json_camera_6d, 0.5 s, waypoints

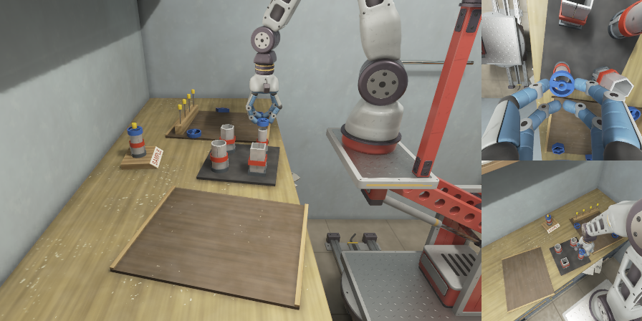R 74 -145 1094, -1 88 47, -100 2 -6, 34, tips 19 -24 146, 18 26 146, -18 9 142, -18 -9 142. Base. Camera 531, 1 -88 -48
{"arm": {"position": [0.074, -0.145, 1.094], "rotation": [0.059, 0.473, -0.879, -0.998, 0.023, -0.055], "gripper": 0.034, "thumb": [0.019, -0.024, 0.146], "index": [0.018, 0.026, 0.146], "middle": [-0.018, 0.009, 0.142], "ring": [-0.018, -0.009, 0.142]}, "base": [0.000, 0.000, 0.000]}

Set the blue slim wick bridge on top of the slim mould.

{"arm": {"position": [0.074, -0.138, 1.098], "rotation": [0.058, 0.471, -0.880, -0.998, 0.023, -0.054], "gripper": 0.019, "thumb": [0.019, -0.011, 0.142], "index": [0.018, 0.007, 0.141], "middle": [-0.018, 0.008, 0.142], "ring": [-0.018, -0.009, 0.142]}, "base": [0.000, 0.000, 0.000]}
